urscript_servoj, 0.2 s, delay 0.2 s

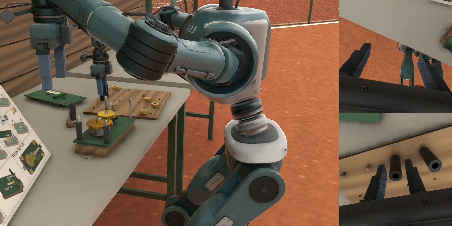R joints 93 63 -110 84 -87 74 30, 483 -414 52, -1 -1 -100, -16 -99 1, 31. L joints 119 62 -93 101 -72 110 -139, 417 322 317, 0 0 -100, 0 -100 0, 80. Torso joints 347. Base. Camera 118 1154 559, 5 -93 -35, -100 -6 2
servoj([1.6316, 1.0943, -1.9187, 1.4705, -1.5176, 1.2945, 0.5289]) # right
rq_move(183) # right
servoj([2.0725, 1.0818, -1.6213, 1.7544, -1.2533, 1.9112, -2.4177]) # left
rq_move(70) # left
set_torso([0.347])
set_base([0.000, 0.000, 0.0000])

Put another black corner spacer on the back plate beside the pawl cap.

rq_move(255) # right
